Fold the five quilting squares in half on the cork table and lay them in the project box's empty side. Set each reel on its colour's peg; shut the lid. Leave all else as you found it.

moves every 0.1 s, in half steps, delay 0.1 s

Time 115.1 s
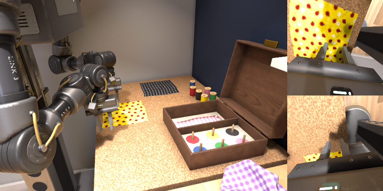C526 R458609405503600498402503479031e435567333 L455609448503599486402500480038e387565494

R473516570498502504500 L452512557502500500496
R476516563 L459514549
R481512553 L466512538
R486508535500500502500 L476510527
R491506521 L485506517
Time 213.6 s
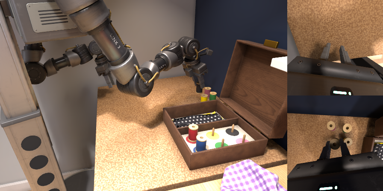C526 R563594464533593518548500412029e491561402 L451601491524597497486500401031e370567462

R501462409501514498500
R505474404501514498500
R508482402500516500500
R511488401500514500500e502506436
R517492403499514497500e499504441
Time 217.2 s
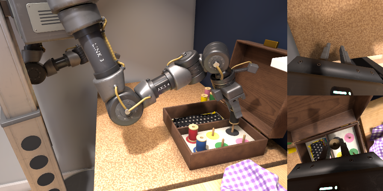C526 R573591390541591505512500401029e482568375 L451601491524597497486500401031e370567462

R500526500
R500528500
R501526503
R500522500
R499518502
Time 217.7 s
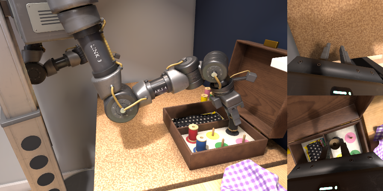C526 R573598390541591504512500401029e479569382 L451601491524597497486500401031e370567462

R500512500
R502508501
hold
hold
R500502500500500500510
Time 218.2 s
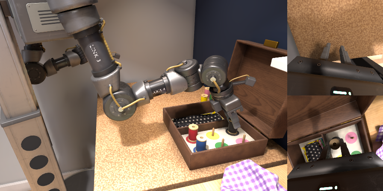C526 R573600390541591504511500401029e478569383 L451601491524597497486500401031e370567462

R500500500500500500508
hold
hold
R500498500
R500494500
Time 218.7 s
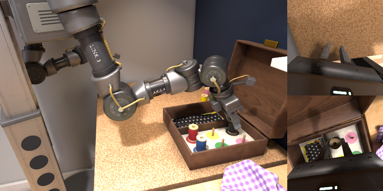C526 R573600390541591504511500401037e478569383 L451601491524597497486500401031e370567462

R500488500
R500480500
R499470502500500500503
R500464500
R500464500
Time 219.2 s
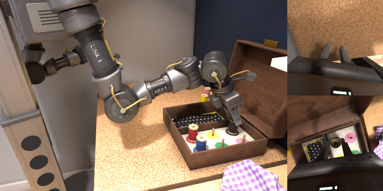C526 R573595390541591504511499401037e480568378 L451601491524597497486500401031e370567462

R500474500
R500482500
hold
hold
hold
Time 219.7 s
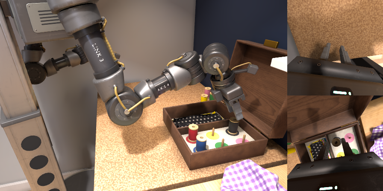C526 R573591390541591504512499401040e482568374 L451601491524597497486500401031e370567462

R500496507
R498490518500500500504
R495484535500498500500
R492484555
R491486578502496501500
R490492597501496503500
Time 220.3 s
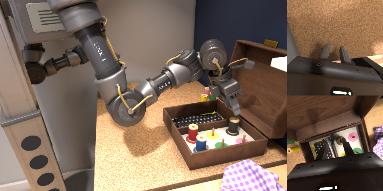C526 R572588398541591504512499401044e486566371 L451601491524597497486500401031e370567462

R490496607501496503500
R489498609501494503500
R488500610501494503500
R487502609501494503500
R487508609
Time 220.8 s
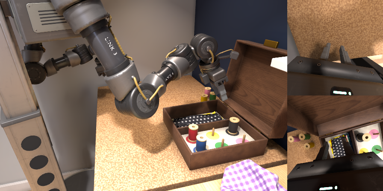C526 R570588420539592506516499401044e493564374 L451601491524597497486500401031e370567462

R488514608501494503500
R489522606
R489528599501496503500
R491540578502498501500
R493546553
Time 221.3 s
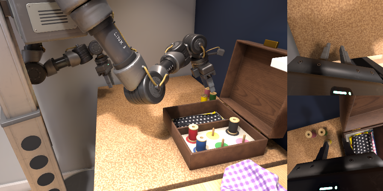C526 R567592448537593507519499402044e498561392 L451601491524597497486500401031e370567462

R495542528
R498532513
R499524504
R499524502
R500526500
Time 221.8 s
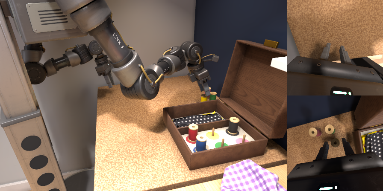C526 R567601453537593507520500402044e494562397 L451601491524597497486500401031e370567462

R500528500
R500526500e484504516
R500522500
R498516499
R500510500
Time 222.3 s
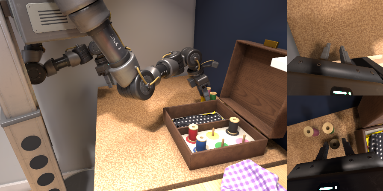C526 R567607454537593508520500402044e491562399 L451601491524597497486500401031e370567462

hold
hold
hold
R500500500500500500460
R500500500500500500460
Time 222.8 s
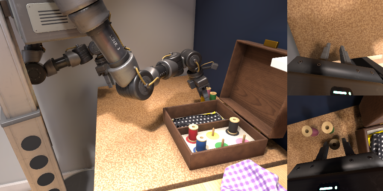C526 R567608454537593507520500402039e490563400 L451601491524597497486500401031e370567462

R500500500500500500461
hold
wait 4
R500492500
R498480499
R498460499
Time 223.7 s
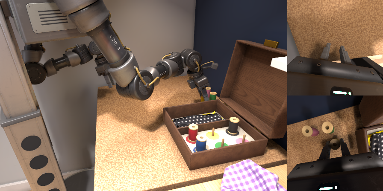C526 R567607454537593508520500402030e490563400 L451601491524597497486500401031e370567462

R498444496
R491430484
R482424469
R474432446500502500500
R472444428500504500500
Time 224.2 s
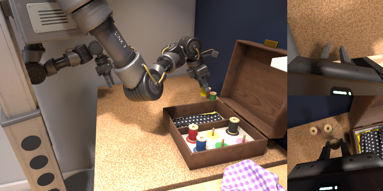C526 R564592450537592508520500402030e497561392 L451601491524597497486500401031e370567462

R473462412500504500500
R476472407500504500500
R481482403498506499500
R485488401498506499500
R488496400499506497500
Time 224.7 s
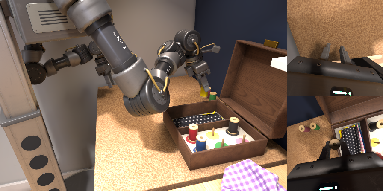C526 R558584429539592506516500401030e500560370 L451601491524597497486500401031e370567462

R489498398501506498500
R492500398499506497500
R493500399498506499500
R495500400498506499500
R495500405499506497500e455502455
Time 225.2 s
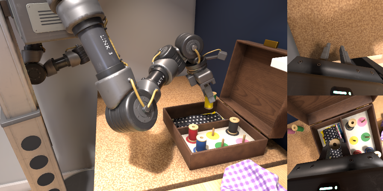C526 R556584402540592505511500401030e488562351 L451601491524597497486500401031e370567462

R495504415e456502468
R495508429498504499500e460504480
R496510452e468506493
R499508470498502499500e481506497
R500504486
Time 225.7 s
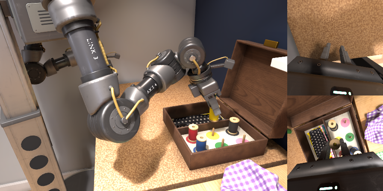C526 R555585387541591504509500400030e480563347 L451601491524597497486500401031e370567462

hold
hold
hold
R499502502
R500504500
R500510500
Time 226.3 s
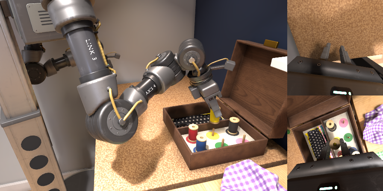C526 R555586386542591503508500400030e479563347 L451601491524597497486500401031e370567462

R501514498
R501520498
R501524498
R500526500
R500526500500502500500
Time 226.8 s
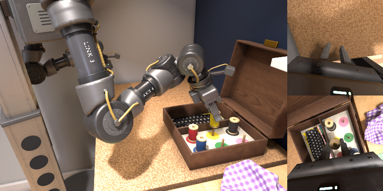C526 R555591386541591503508500400030e475566353 L451601491524597497486500401031e370567462

R500526500
R501528498
R500528500
R500526500
R500522500
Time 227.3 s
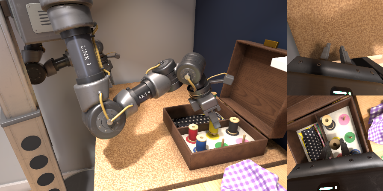C526 R555597386541591503508500400030e469569363 L451601491524597497486500401031e370567462

R500520500
R500514500
R500508500
hold
hold
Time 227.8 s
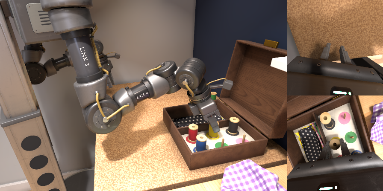C526 R555600386541591503508500400030e467570370 L451601491524597497486500401031e370567462

R500502500500500500510
R500500500500500500507
hold
hold
R500498500
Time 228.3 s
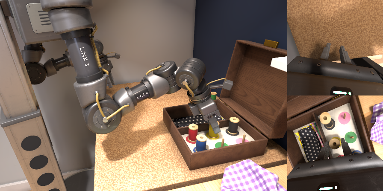C526 R555600386541591503508500400037e467570370 L451601491524597497486500401031e370567462

R500494500
R500488500
R500478500
R500470500500500500503
R500466500
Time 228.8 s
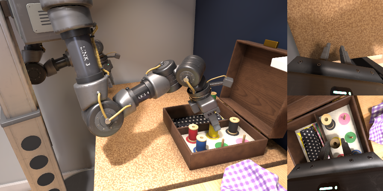C526 R555597386542591503508500400037e469570365 L451601491524597497486500401031e370567462

R500466500e533480445
R499472502e527484460
R500482500e516490477
R499492502e507496490
Re502500497
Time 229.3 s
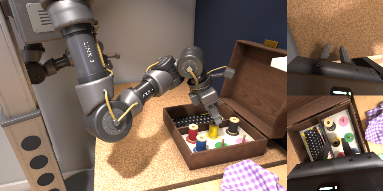C526 R555591386542591503508500400040e475566352 L451601491524597497486500401031e370567462

hold
hold
hold
R500496507500498500500
R499492519500498500504
R500486536500496500500
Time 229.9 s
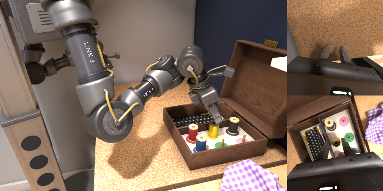C526 R555590387541591503508500400040e475566352 L451601491524597497486500401031e370567462

R497484554
R499486577501494503500
R499492594501494503500
R502494605501492503500
R502496608
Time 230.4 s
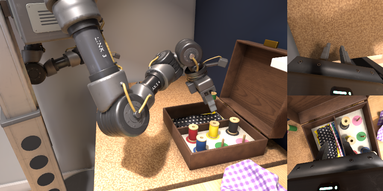C526 R555588403540591504512499401044e485562351 L451601491524597497486500401031e370567462

R504498609502494501500
R505498610502494501500
R508498609502492501500
R511498609501492503500
R514500608501492503500
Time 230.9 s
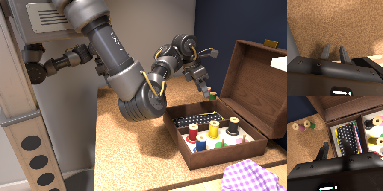C526 R557587429539592506517499401044e497561364 L451601491524597497486500401031e370567462

R514502608502490501500
R515506607500490500500
R519508604500490500500
R531510601499490502500
R542514596501492503500
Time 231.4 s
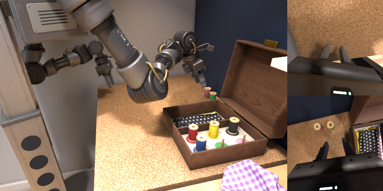C526 R561589454538592509524499403044e501560388 L451601491524597497486500401031e370567462

R555520586502494501500
R563528571502496501500
R556538550
R542544531500498500500
R524540514
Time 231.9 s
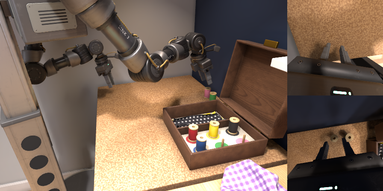C526 R574595472535593510528500404044e500553413 L451601491524597497486500401031e370567462

R514530505
R506524499
R501522498
R499526497
R501528498
